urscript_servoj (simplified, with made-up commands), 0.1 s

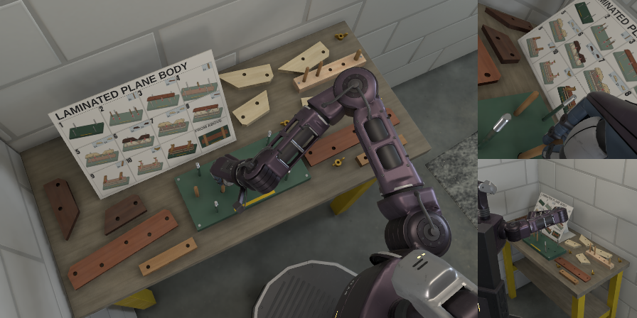R joints 99 48 -115 122 45 -68 94, 488 -139 105, 0 1 -100, 100 -9 0, 1, tips 13 31 105, 20 42 106, 5 47 106, -8 35 48, -18 35 44. Torso joints 679. Base. Camera 297 146 1177, 16 -31 -94, -87 -49 1
servoj([1.7204, 0.8299, -2.0154, 2.1369, 0.7858, -1.1904, 1.6422])
rq_move(252)
set_thumb([0.013, 0.031, 0.105])
set_index([0.020, 0.042, 0.106])
set_middle([0.005, 0.047, 0.106])
set_ring([-0.008, 0.035, 0.048])
set_little([-0.018, 0.035, 0.044])
set_torso([0.679])
set_base([0.000, 0.000, 0.0000])

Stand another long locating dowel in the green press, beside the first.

servoj([1.7194, 0.8307, -2.0159, 2.1378, 0.7846, -1.1904, 1.6428])
rq_move(255)
set_thumb([0.014, 0.041, 0.102])
set_index([0.020, 0.041, 0.105])
set_middle([0.005, 0.041, 0.103])
